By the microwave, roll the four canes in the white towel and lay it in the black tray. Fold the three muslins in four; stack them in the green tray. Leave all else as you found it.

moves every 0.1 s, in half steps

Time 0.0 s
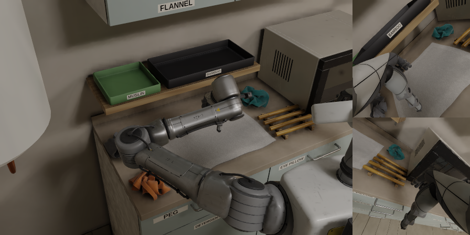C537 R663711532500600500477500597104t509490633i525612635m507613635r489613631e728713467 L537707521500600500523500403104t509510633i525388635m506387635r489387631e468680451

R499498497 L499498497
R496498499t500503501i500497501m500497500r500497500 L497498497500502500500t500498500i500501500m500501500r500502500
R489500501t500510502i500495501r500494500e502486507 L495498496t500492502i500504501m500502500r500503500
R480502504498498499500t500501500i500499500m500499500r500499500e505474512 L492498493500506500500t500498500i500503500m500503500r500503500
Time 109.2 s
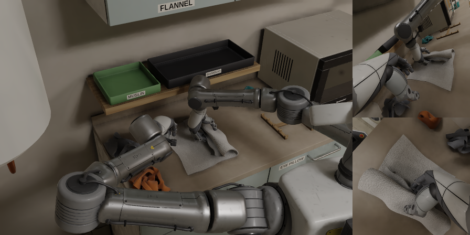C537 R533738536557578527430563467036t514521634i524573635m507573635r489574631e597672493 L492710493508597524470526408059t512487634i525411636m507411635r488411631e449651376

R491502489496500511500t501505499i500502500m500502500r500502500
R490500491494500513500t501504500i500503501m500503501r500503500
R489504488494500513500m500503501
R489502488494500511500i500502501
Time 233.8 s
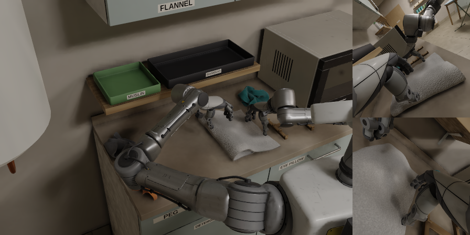C537 R586743555499600502455498589094t510496633i525606635m507606635r488603632e684695505 L544722536524596512414527456064t512490634i525409636m507409635r489408631e468697446

R517502512t500498500i500502500m499501500r500503500
R516502509t500499500
R516502509t500501500m499502500r501500500
R514502509m500501500r501500500
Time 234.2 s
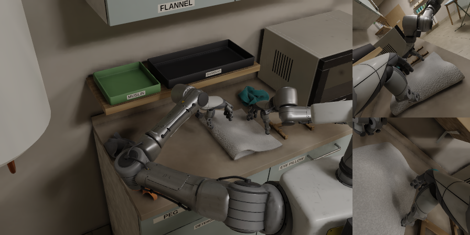C537 R588743558499600502455498589098t509494633i525607635m507608635r488606632e686695505 L544722536524596512414527456064t512490634i525409636m507409635r489408631e468697446

R511502506t500500501i500501500r500502500
R508502502t500499500r500503500
R506502502r500503500
hold
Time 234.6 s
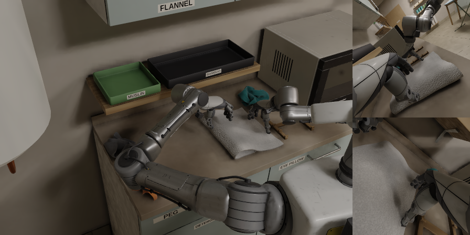C537 R589743559499600502455498589098t509494634i525608635m507608635r489608632e686694505 L544722536524596512414527456064t512490634i525409636m507409635r489408631e468697446

R504500499t499500500i500497501m500499500r500498500
R505494497t500509502i500492501m500496500r500494500
R506486496t500510502i500491501r500492500
R506474496t500506501i500495500
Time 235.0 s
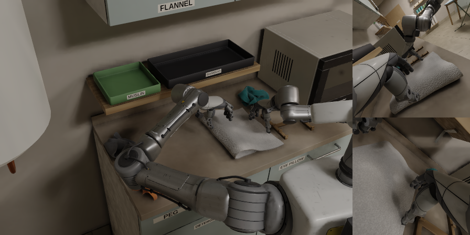C537 R590742559499600502455498589088t510499635i525601636m507605635r489603632e687694505 L544722536524596512414527456064t512490634i525409636m507409635r489408631e468697446

R506464496t499494498i500507499m500504500r500506500
R506466496i500509499
R504474495
R501486496
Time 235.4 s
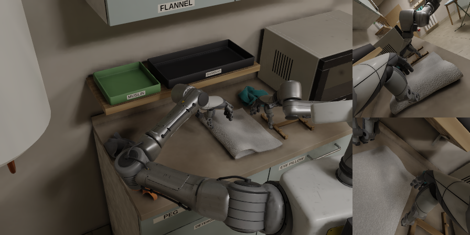C537 R591737558499600502455497589097t509495634i525608635m507608635r489608632e688691505 L544722536524596512414527456064t512490634i525409636m507409635r489408631e468697446

hold
hold
hold
R507490498 L503498499499500502500t499503500i500496500m500496500r500496500
